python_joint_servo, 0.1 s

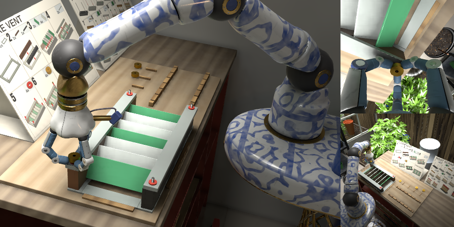R joints -39 50 -2 67 2 63 -51, 522 359 80, 0 0 -100, 5 100 0, 20, tips 0 -19 132, 15 8 132, -15 9 131. Torso joints 536. Camera 147 1092 707, 19 -84 -51, -96 -28 9
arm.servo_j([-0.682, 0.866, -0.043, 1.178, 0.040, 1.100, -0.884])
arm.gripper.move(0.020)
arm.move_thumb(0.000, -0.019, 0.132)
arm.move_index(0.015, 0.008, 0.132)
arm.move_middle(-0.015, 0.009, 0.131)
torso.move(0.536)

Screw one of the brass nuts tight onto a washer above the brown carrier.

arm.servo_j([-0.712, 0.869, -0.095, 1.173, 0.082, 1.107, -0.659])
arm.gripper.move(0.005)
arm.move_thumb(0.000, -0.008, 0.125)
arm.move_index(0.001, 0.001, 0.121)
arm.move_middle(-0.002, -0.001, 0.122)
